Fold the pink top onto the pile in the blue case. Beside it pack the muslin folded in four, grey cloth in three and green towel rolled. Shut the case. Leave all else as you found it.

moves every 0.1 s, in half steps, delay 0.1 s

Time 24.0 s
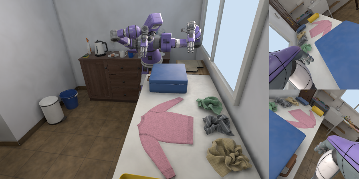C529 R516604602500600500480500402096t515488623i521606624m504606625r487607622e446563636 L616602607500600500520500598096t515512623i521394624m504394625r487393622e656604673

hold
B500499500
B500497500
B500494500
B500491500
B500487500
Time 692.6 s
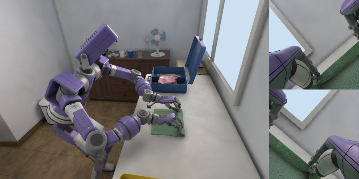C529 R551660417567573485573432498000t515539625i522553626m502551625r487547622e443638375 L560660458567573486433568529000t516463624i521448626m504450625r487453622e488633545

R500514500497500489500 L500514500497500489500
R500512500499500491500 L500510500499500491500
L500506500
hold
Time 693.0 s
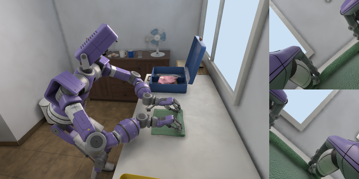C529 R551662417571568484569428499000t515539625i522553626m502551625r487547622e442641376 L560661458571568485437572528000t516463624i521448626m504449625r487453622e487636544

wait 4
R503502499
hold
hold
hold
R500494500 L502496501
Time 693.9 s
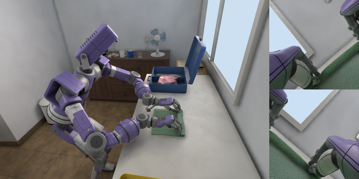C529 R552662417572568484569428499000t515539625i522553626m502551625r487547622e442641377 L560661458572568485437572528000t516463624i521448626m504449625r487453622e487636544

R500490500 L502492501
R498484499 L499486502
R496482501e503488490 L497484501
R489486501499500497500 L493486502499500497500
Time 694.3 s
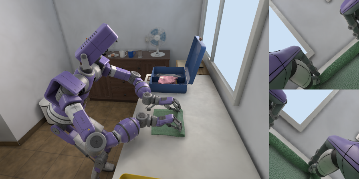C529 R551659417572568484569428499000t515539625i522553626m502551625r487547622e442639376 L560659459571568485437572528000t516463624i521448626m504449625r487453622e487635545

R485494502499500496500 L487494502497500495500
R482498503500500494500 L482498503498500493500e495502509
R482500505500500494500 L480500504
R480504504 L480500504499500496500
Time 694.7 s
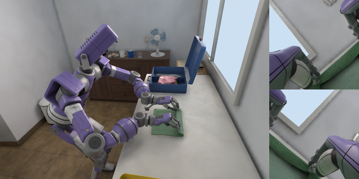C529 R548658418574565484566425500000t515539625i522553626m502551625r487547622e440640375 L557658459574565484440575527000t516463624i521448626m504449625r487453622e486636546

R482504505499500497500 L482506505
R484510503 L484510503
R487514502 L486514504
R489514501 L491514503
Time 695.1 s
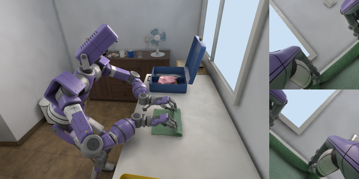C529 R545659419575565484565424500000t515539625i522553626m502551625r487547622e438642374 L554659460575565484440576527000t516463624i521448626m504449625r487453622e485637548

R494512500 L493512502
hold
R500502500
hold
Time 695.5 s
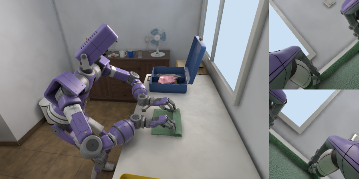C529 R544661419575564484565424500000t515539625i522553626m502551625r487547622e437643374 L552661460575565484440576527000t516463624i521448626m504449625r487453622e484638548

R500500500
hold
R503502499 L504502499501500498500
R504504499 L507502498
R509502499 L509504497
R511502499 L509502497
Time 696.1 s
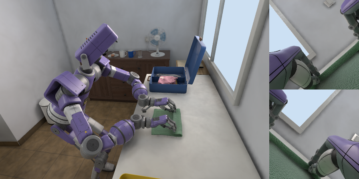C529 R544662419575565484565424500000t515539625i522553626m502551625r487547622e437643375 L554662460575564484441576527000t516463624i521448626m504449625r487453622e484638547

R511500497 L511502497
R511502497 L511500499
R511500497 L511500497
R511500497 L511500497
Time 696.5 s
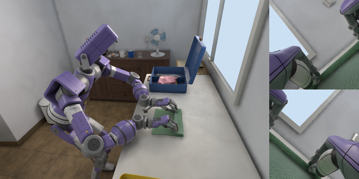C529 R547662418575564484565424500000t515539625i522553626m502551625r487547622e438643376 L556662459575564484441576527000t516463624i521448626m504449625r487453622e485638546

R509500499 L509500499
R506500500e506494502 L506500500
Re504494499 L504500499
hold
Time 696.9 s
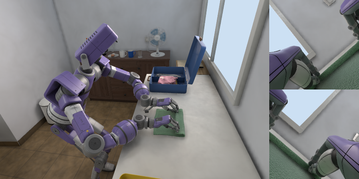C529 R548661418575564484565424500000t515539625i522553626m502551625r487547622e439642376 L557662459575564484441576527000t516463624i521448626m504449625r487453622e485638546

R501502498
hold
hold
R500500500502500507500 L500498500501502509500
R501500498503500518500 L500498500503502518500e513476506
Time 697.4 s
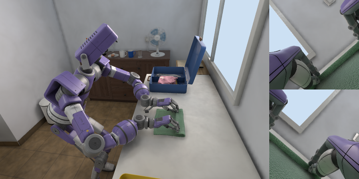C529 R548662418575565484565424500000t515539625i522553626m502551625r487547622e439642376 L557662459575564484441576527000t516463624i521448626m504449625r487453622e485638545

R503496499505502523500 L502496501505500525500
R503498499505500525500 L502498501507500525500
R503496499506500527500 L504498501506500527500
R503496499506500527500 L502496501505500525500
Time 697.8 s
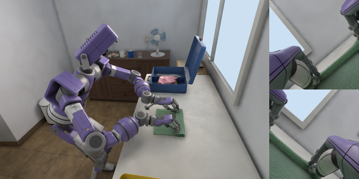C529 R548662418563577486577436497000t515539625i522553626m502551625r487547622e443636374 L557662459563577486429564530000t516463624i521448626m504449625r487453622e489632546

L502496501503500518500
R500500500500500506500
Rm503489494
hold
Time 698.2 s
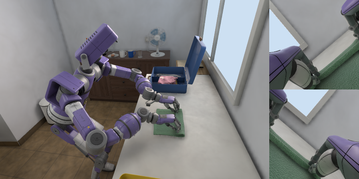C529 R548662418555583488583445496000t515539625i522553626m502552625r487547622e445634374 L557661459554583487423555531000t516463624i521448626m504449625r487453622e490630546

hold
hold
R502500501504500514500t503536482i497477489m499489494r500501500 L502500501506498514500t504465483i497523489m501509495r500499500
R502498501508500530500t501521491i498488495m498496497r500506500e524462497 L502500501510498528500t502479491i499511495m500502497r500494500
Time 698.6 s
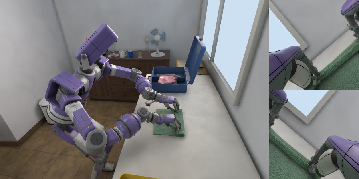C529 R548662418554583488584445496000t516539625i522553626m506552626r487547622e445633374 L557662459554583488422555531000t516463624i521448626m504449625r487453622e490629545

R502494501509500538500t499502498i499502498m498505499r500510500 L503498499510498537500t500497498i499495499m500493499r500491500
R502496501509500538500t499493499i500511500m499509499r500514501 L501500498507500538500t499505500i499489500m500490500r500488500
R500500500508500536500t499492500i500510499m500508500r500509500 L501498498508500536500t499507501i499490500m501491501e519462481
R500498500508500534500t499492500i500506499r500505500 L502496501508500534500i499494499m500494501r500494500
